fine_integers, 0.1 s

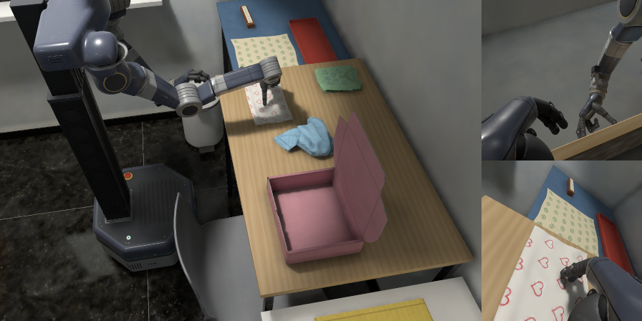R 592 -8 883, 0 1 -100, 26 97 1, 96, tips 15 -12 123, 24 105 125, 6 106 126, -10 40 66, -21 39 60. L 370 105 848, 89 -42 -19, -21 0 -98, 52, tips 15 -13 124, 24 -80 125, 6 -81 125, -10 -40 66, -22 -39 59. Base. Camera 296 -1223 1996, 10 62 -78, 98 -17 -1
59233,-764,88340,-4118,-31128,-105,9600,1501,-1229,12297,2401,10475,12466,638,10582,12560,-969,4011,6581,-2145,3921,5967,37016,10483,84841,-11592,16671,-14587,5220,1502,-1318,12422,2381,-8014,12510,624,-8062,12503,-981,-4025,6589,-2160,-3937,5949,0,0,0

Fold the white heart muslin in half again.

59222,-826,87655,-4122,-31173,-170,9600,1504,-1264,12359,2391,10491,12478,633,10602,12557,-973,4009,6563,-2113,3928,5920,37014,10488,84842,-11597,16670,-14591,5209,1515,-1377,12420,2379,-8029,12511,621,-8064,12499,-986,-4025,6600,-2138,-3940,5955,16,-2,1
